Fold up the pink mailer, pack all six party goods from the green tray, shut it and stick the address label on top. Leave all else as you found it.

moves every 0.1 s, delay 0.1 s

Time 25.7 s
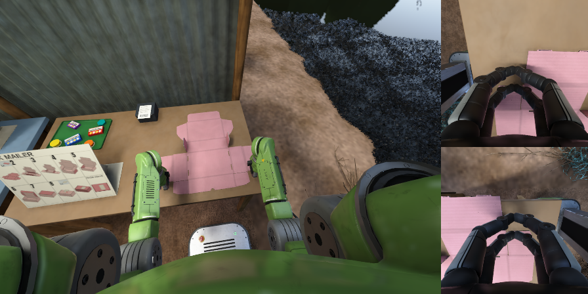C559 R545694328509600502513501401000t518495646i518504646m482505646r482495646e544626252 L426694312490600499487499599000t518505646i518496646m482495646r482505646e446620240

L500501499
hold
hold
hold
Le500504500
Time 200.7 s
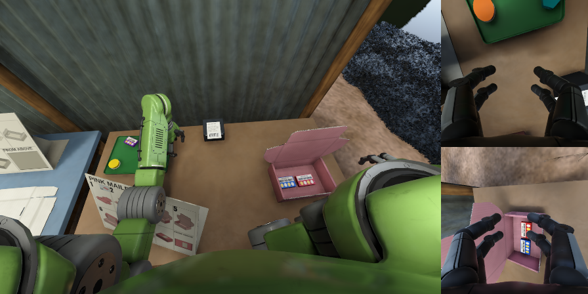C559 R633632304511587548511547413043t518470646i518530647m482530647r482471647e564619256 L445656347500600500529500596064t519540646i518460646m482460646r482540646e446609272

B503558501
B503551500
B503542500
B502533500
B501523500
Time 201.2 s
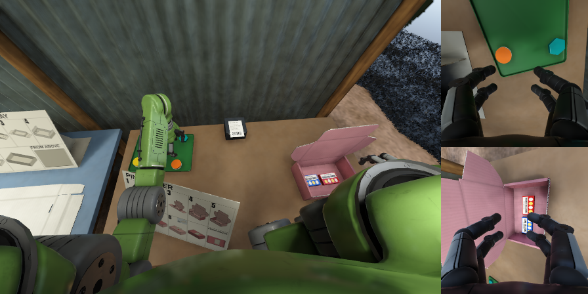C559 R634631304512587549511547413043t518470646i518530647m482530647r482471647e565620256 L446656347501600500529500596064t519540646i518460646m482460646r482540646e448609272

B500511500
hold
hold
hold
hold
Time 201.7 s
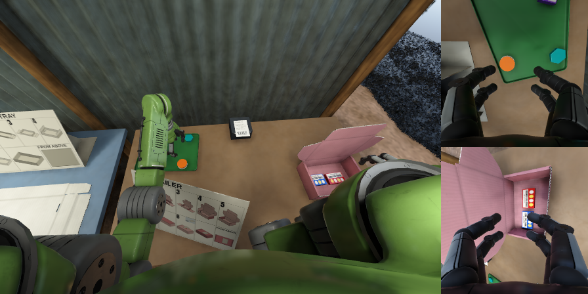C559 R633632304511587548511547413043t518470646i518530647m482530647r482471647e564620256 L446656347500600500529500596064t519540646i518460646m482460646r482540646e446609272

hold
hold
hold
hold
hold
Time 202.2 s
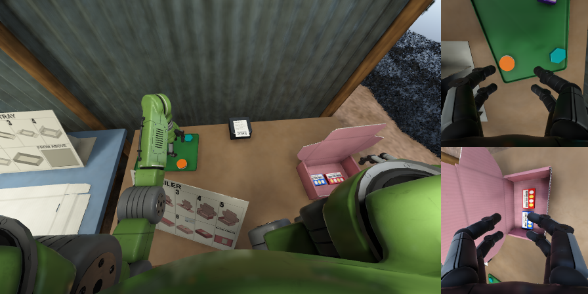C559 R633632304511587548511547413043t518470646i518530647m482530647r482471647e564619256 L446656347500600500529500596064t519540646i518460646m482460646r482540646e446609272

L483504513500502500500
L466509527500504500500
L457511534500504500500
L456512534501504500500
L456511534501504500500
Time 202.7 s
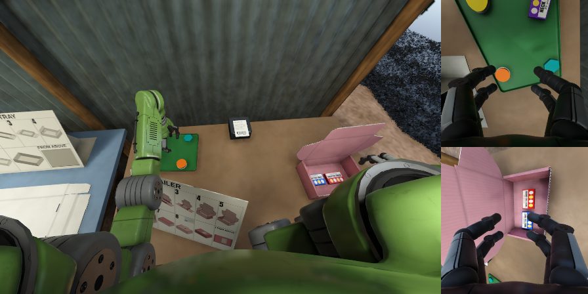C559 R633632304511587548511547413043t518470646i518530647m482530647r482471647e564620256 L435659356500600499533501594064t519540646i518460646m482460646r482540646e442608281

L457510533502505501500
L458510533502505501500
L460513532502504501500
L466523527502503500500
L475531519502502500500
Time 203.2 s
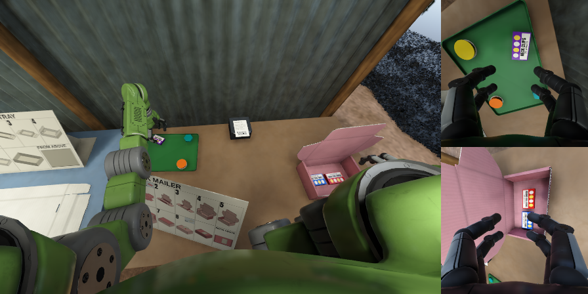C559 R633632304511587549511548413043t518470646i518530647m482530647r482471647e564619256 L414666374500600499540501591064t519540646i518460646m482460646r482540646e432601300

L486523509
L495508503502501501500
hold
hold
L500512499t500497500i500503500m500503500r500497500
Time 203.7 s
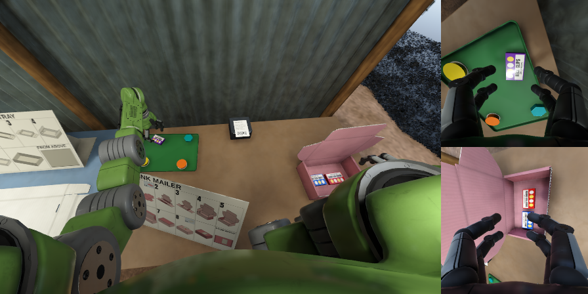C559 R633632303511587548511547413043t518470646i518530647m482530647r482471647e564619255 L408675379500600500543500590064t519540646i518460646m482460646r482540646e428600306

L500525500t500495500i500505500m500505500r500495500
L500528500i500505500m500505500
L500521500t500495500i500505500m500505500r500495500
L500515499t500497500i500504500m500504500r500496500
L500512498t500489498i500516497m500516497r500484497
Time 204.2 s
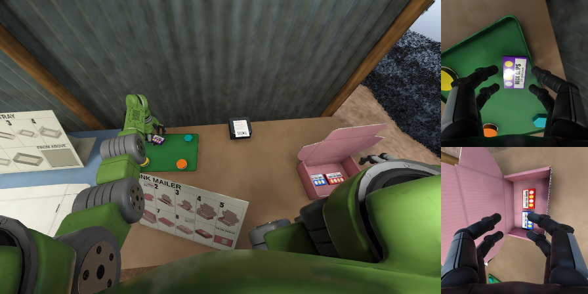C559 R633632304511587548511547413043t518470646i518530647m482530647r482471647e564619255 L408685379500600500543500590053t519535646i518465646m482465646r482535646e427601308

Lt500498500i500504500m500504500r500496500
L500505496500500500500t500501501i500498501m500498501r500502501
L500505496i500494501m500494501r500505501
Lt500503502r500504501
Lt500504502m500499500r500502500
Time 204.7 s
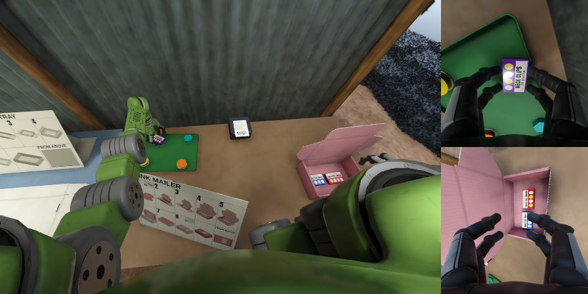C559 R633632304511587549511548413043t518470646i518530647m482530647r482471647e564620256 L407687381500600502543499590044t518530646i518469647m482469647r482531647e427601309

L500502496
L500500495t500505501
L499501494t500505501r500499500
L498501493t500505501
L497503491
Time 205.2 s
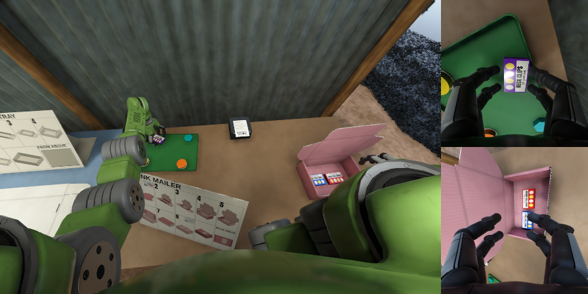C559 R633632304511587548511547413043t518470646i518530647m482530647r482471647e564619256 L408686380500600502543499590048t518532647i518467646m482468647r482533647e427602307

L496505491
L496506492
L497508494t500497500
L498508495498500500500t500495500
Lt501494500
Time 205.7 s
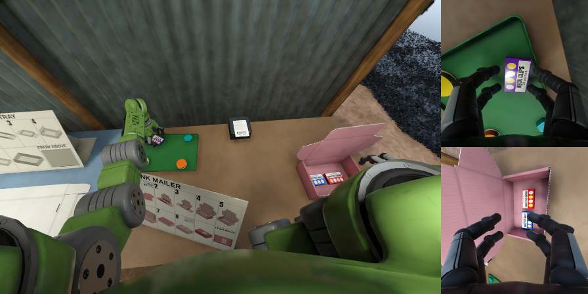C559 R633632304511587549511548413043t518470646i518530647m482530647r482471647e563620256 L406687379500600503543498590054t518538647i518467646m482468647r482532647e426604306

Lt501494499
Lt501493499
Lt501493499
L499502495t501493500
L500498497t500493500
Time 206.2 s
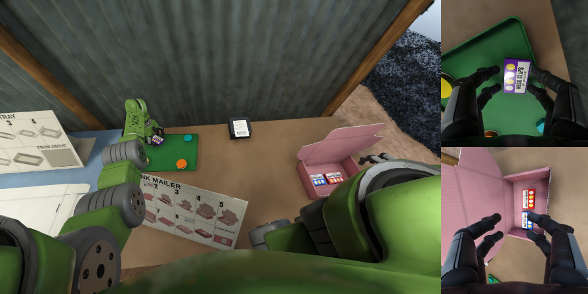C559 R633632304511587548511547413043t518470646i518530647m482530647r482471647e563620256 L406687379500600503544497590051t519535646i518467646m482468647r482532647e426605305

L499495498t500498500
L499495496t499502500
L498499492t500503500
L498501493
L498503495
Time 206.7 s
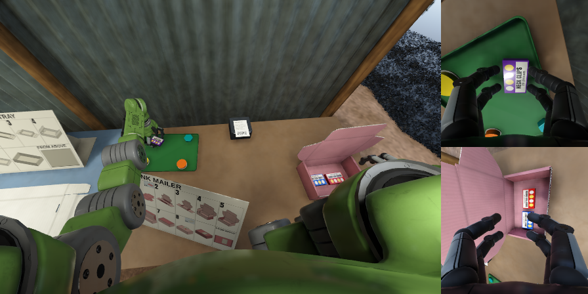C559 R633632303511587548511547413043t518470646i518530647m482530647r482471647e564619255 L406686377500600501543500590047t518531646i518467646m482468647r482532647e427605304

L499504497
L499504498
L500504498
L500502499
hold
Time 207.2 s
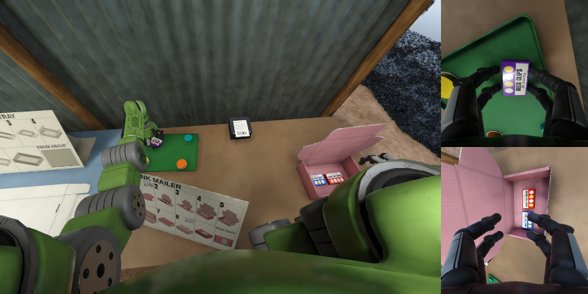C559 R633632304511587548511547413043t518470646i518530647m482530647r482471647e564619256 L405689376500600500543500590048t519532646i518467646m482468647r482532647e427606304

hold
Lr500501500
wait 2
Lt500495500i500505500m500506500r500494500
Lt500489500i500511500m500511500r500489500
Lt500489500i500512500m500512500r500488500
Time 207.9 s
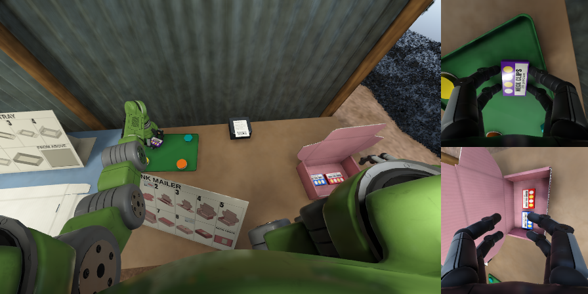C559 R633632304511587548511547413043t518470646i518530647m482530647r482471647e564619256 L405689376500600500543500590043t519529646i518469647m482470647r482530647e427605304

Lt500497499i500507498m500507498r500494498
Lt500487495i500522492m500522492r500480492
Lt500477490i500535485m500534485r500467485
L500493499t500474489i500536484m500536484r500463483
L500481498r500464484
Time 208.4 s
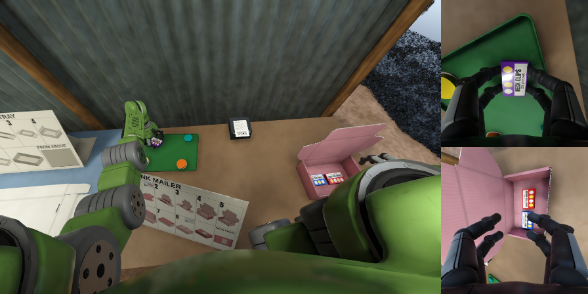C559 R633632304511587548511547413043t518470646i518530647m482530647r482471647e564619256 L405689376500600500543500590038t519526646i518472646m482473646r482527646e427605304

L500472499
L500469498
L500475499
L500487499
hold
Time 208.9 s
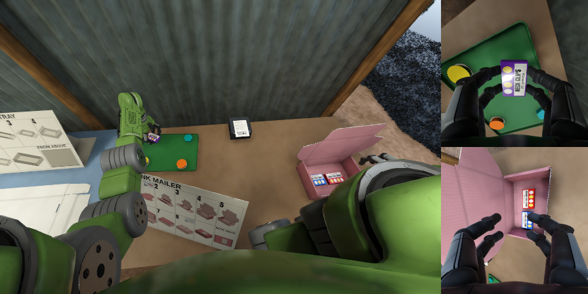C559 R633632304511587548511547413043t518470646i518530647m482530647r482471647e564619256 L405676376500600501543499590037t519526646i518472646m482473646r482527646e427604302

hold
hold
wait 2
L499499498
hold
hold
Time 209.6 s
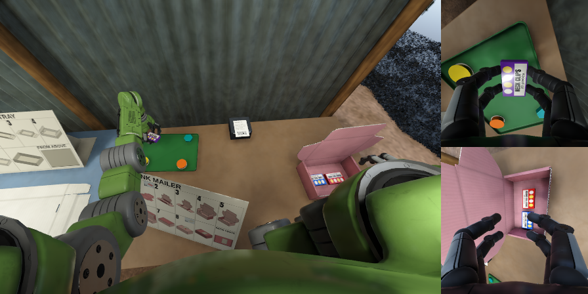C559 R633632304511587548511547413043t518470646i518530647m482530647r482471647e564619256 L405676376500600500543500590037t519526646i518472646m482473646r482527646e427604302

hold
L500476499
L501453498
L502441499
L503442498
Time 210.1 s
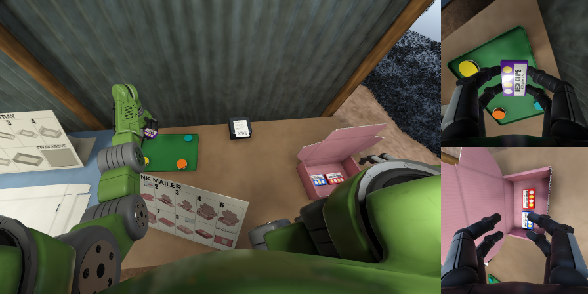C559 R633632303511587548511547413043t518470646i518530647m482530647r482471647e564619255 L405664375499600501543499590037t519526646i518472646m482473646r482527646e428601301

L503441499
L503442499
L503442499
L505442498499499500500
L513447494499498500500
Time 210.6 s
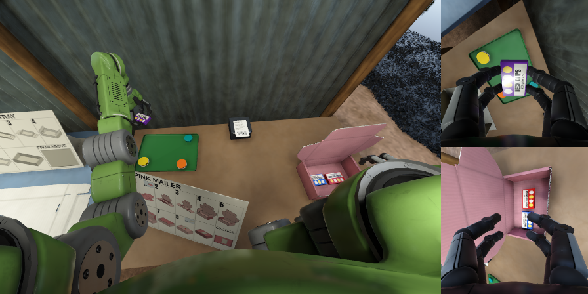C559 R633632304511587548511547413043t518470646i518530647m482530647r482471647e564619256 L407635375499600501543499590037t519526646i518472646m482473646r482527646e428588301

L523457488499498500500
Re500499500 L535481481499497499500e517500486
L544503476499496499500e522516478
Re500499500 L548517474499495499500e524524475
L548519474499495500500
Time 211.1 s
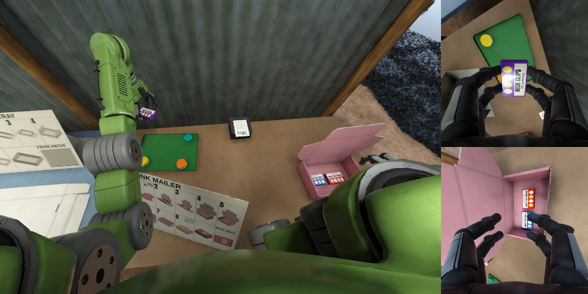C559 R633632304511587548511547413043t518470646i518530647m482530647r482471647e564619256 L422623367499600501538499592037t519526646i518472646m482473646r482527646e435582295

L548520474499495500500
L548520473499495499500
L549521473499496499500
L548521474499496499500
L548520474499495499500
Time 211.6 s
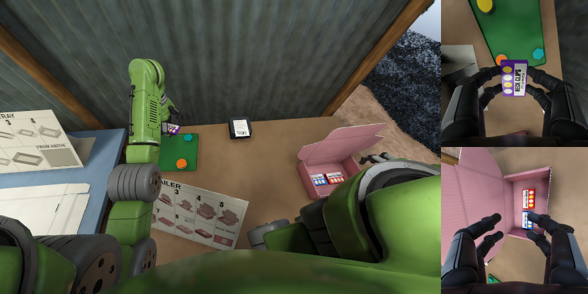C559 R633631304511587548511547413043t518470646i518530647m482530647r482471647e564618256 L447633354499600501530499595037t519526646i518472646m482473646r482527646e446594282

L548520474499495499500
L547520474499496499500
L547521474499496499500
L547521474500495499500
L547520473500495500500
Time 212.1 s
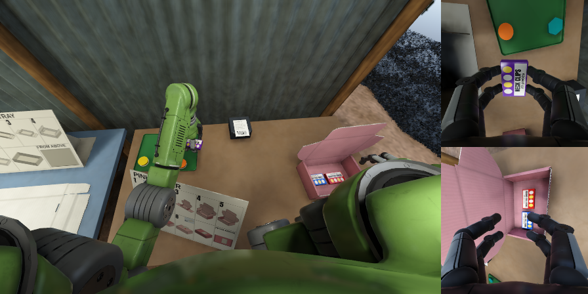C559 R633631304511587548511547413043t518470646i518530647m482530647r482471647e563618256 L472644341499600501522499597037t519526646i518472646m482473646r482527646e453605271

L547520474499496500500e511512485
Re500498500 L543518476499496499500e510509488
L527511484e506505491
Re501503500 L509504493500499499500e501501497
hold
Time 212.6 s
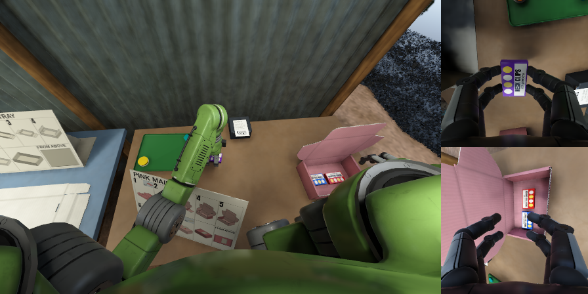C559 R633632304511587548511547413043t518470646i518530647m482530647r482471647e563618256 L491652331499600501516500599037t519526646i518472646m482473646r482527646e459612264

hold
hold
hold
hold
L499499500
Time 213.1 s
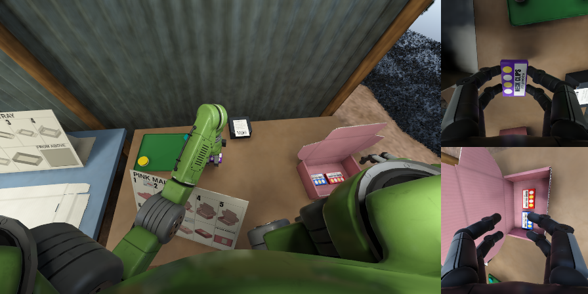C559 R633631304511587548511547413043t518470646i518530647m482530647r482471647e564618256 L491652331499600500516500599037t519526646i518472646m482473646r482527646e459611264

Li500536484r500465486
hold
hold
B500497500
B499489500
B498477500
